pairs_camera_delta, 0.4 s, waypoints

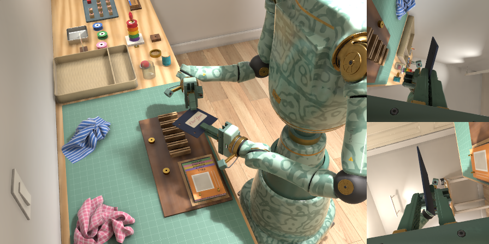R 35 -40 1363, 9 70 -71, 6 71 70, 24. L 70 19 1298, -77 -42 49, -6 -71 -70, 2. Base. Camera 1125, -5 -71 -70

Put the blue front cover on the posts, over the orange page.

R: position x=-2 y=-14 z=+15 rotation rx=+0.8 ry=+0.0 rz=+0.0 | L: position x=+0 y=+1 z=+0 rotation rx=+0.0 ry=-0.4 rz=-0.3 grip=-2
